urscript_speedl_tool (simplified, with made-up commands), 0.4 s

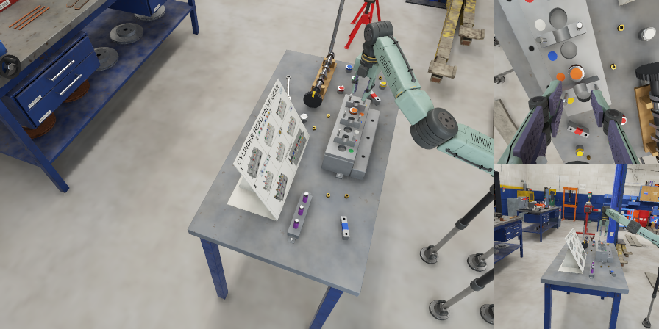R 405 904 1021, 0 100 1, -76 0 65, 37. Base. Camera 1107, -2 80 60, 100 3 0

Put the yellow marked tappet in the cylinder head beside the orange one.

speedl(in_tool([-0.190, 0.012, -0.009, 0.00, 0.01, 1.22]), a=5)
rq_move(157)
set_base([0.000, 0.000, 0.000])
